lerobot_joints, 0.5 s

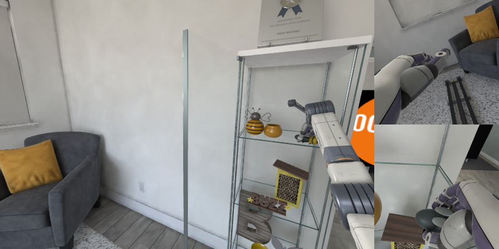R joints 92 52 -22 39 8 -74 48, 610 -779 1240, 46 -14 -88, 13 -96 23, 41, tips 15 19 124, 21 74 125, 4 75 125, -12 71 122, -27 79 109. L joints -3 53 3 129 1 -77 79, 521 440 972, 54 10 -83, -56 -70 -45, 17, tips 69 -88 86, 30 -116 117, 6 -124 124, -19 -116 119, -43 -99 102. Torso joints 678. Base. Head -20 12. Camera 138 -31 1444, 92 -33 -20, -33 -94 0
{"right_j1.pos": 91.7, "right_j2.pos": 52.2, "right_j3.pos": -21.8, "right_j4.pos": 38.7, "right_j5.pos": 8.1, "right_j6.pos": -73.8, "right_j7.pos": 48.2, "right_grip.pos": 42, "right_thumb_x.pos": 15.4, "right_thumb_y.pos": 18.7, "right_thumb_z.pos": 124.0, "right_index_x.pos": 20.8, "right_index_y.pos": 73.5, "right_index_z.pos": 125.5, "right_middle_x.pos": 3.8, "right_middle_y.pos": 74.8, "right_middle_z.pos": 125.3, "right_ring_x.pos": -12.4, "right_ring_y.pos": 71.2, "right_ring_z.pos": 122.1, "right_little_x.pos": -27.2, "right_little_y.pos": 78.9, "right_little_z.pos": 109.2, "left_j1.pos": -2.8, "left_j2.pos": 52.6, "left_j3.pos": 3.3, "left_j4.pos": 128.7, "left_j5.pos": 1.5, "left_j6.pos": -76.8, "left_j7.pos": 79.2, "left_grip.pos": 18, "left_thumb_x.pos": 68.6, "left_thumb_y.pos": -87.8, "left_thumb_z.pos": 86.1, "left_index_x.pos": 30.0, "left_index_y.pos": -115.7, "left_index_z.pos": 117.0, "left_middle_x.pos": 5.5, "left_middle_y.pos": -123.7, "left_middle_z.pos": 124.0, "left_ring_x.pos": -19.2, "left_ring_y.pos": -115.9, "left_ring_z.pos": 119.0, "left_little_x.pos": -42.8, "left_little_y.pos": -98.8, "left_little_z.pos": 102.2, "t1.pos": 677.8, "forward.pos": 0.0, "left.pos": 0.0, "turn_left.pos": 0.0, "pan.pos": -19.6, "tilt.pos": 11.5}

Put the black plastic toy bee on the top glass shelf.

{"right_j1.pos": 94.9, "right_j2.pos": 51.5, "right_j3.pos": -22.5, "right_j4.pos": 37.4, "right_j5.pos": 7.0, "right_j6.pos": -74.7, "right_j7.pos": 47.0, "right_grip.pos": 66, "right_thumb_x.pos": 14.6, "right_thumb_y.pos": 4.7, "right_thumb_z.pos": 124.0, "right_index_x.pos": 20.8, "right_index_y.pos": 82.9, "right_index_z.pos": 125.5, "right_middle_x.pos": 3.8, "right_middle_y.pos": 83.8, "right_middle_z.pos": 125.3, "right_ring_x.pos": -12.4, "right_ring_y.pos": 84.5, "right_ring_z.pos": 122.0, "right_little_x.pos": -27.2, "right_little_y.pos": 84.8, "right_little_z.pos": 109.2, "left_j1.pos": -3.0, "left_j2.pos": 52.7, "left_j3.pos": 3.4, "left_j4.pos": 128.7, "left_j5.pos": 1.5, "left_j6.pos": -76.7, "left_j7.pos": 79.2, "left_grip.pos": 17, "left_thumb_x.pos": 68.7, "left_thumb_y.pos": -87.8, "left_thumb_z.pos": 86.1, "left_index_x.pos": 30.3, "left_index_y.pos": -115.2, "left_index_z.pos": 117.2, "left_middle_x.pos": 5.5, "left_middle_y.pos": -123.9, "left_middle_z.pos": 123.9, "left_ring_x.pos": -19.2, "left_ring_y.pos": -116.1, "left_ring_z.pos": 118.9, "left_little_x.pos": -42.8, "left_little_y.pos": -98.4, "left_little_z.pos": 101.9, "t1.pos": 677.9, "forward.pos": 0.1, "left.pos": 0.1, "turn_left.pos": 0.0, "pan.pos": -19.6, "tilt.pos": 11.6}
